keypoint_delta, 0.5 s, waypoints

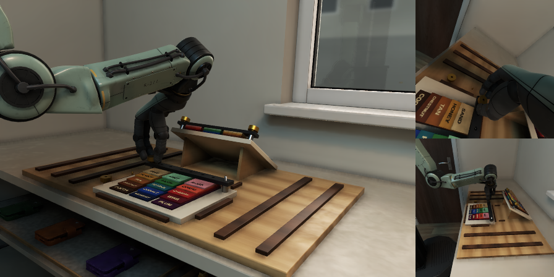R -131 205 815, 0 100 1, -68 -1 73, 23, tips 19 35 149, 30 77 150, 8 77 149, -13 48 79. Camera 277, 0 20 98, 100 -3 0

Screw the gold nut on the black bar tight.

R501500501483500516511500481t503534487i498484494m499485494r500500496
